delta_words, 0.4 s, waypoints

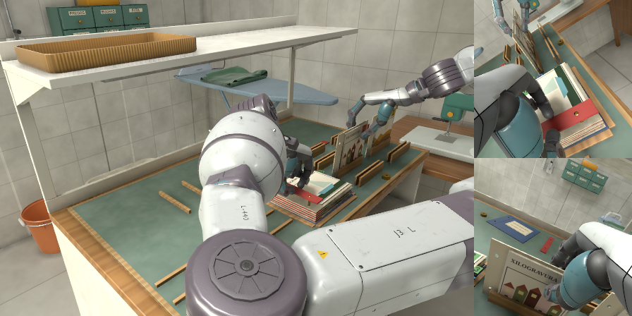R 373 383 971, -32 94 5, -68 -27 68, 20, tips 22 48 153, 30 90 155, 5 88 155. L 138 450 747, 5 100 -3, -70 1 -72, 9, tips 24 -36 133, 27 -76 135, 9 -55 81. Base. Camera 519, -1 43 90, 100 2 0

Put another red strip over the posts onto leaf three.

R right 0 open 1t500500500i500499500m500499499 L down 3 tipnear 1 close 9t500496498i501503499m500500500 B500500500
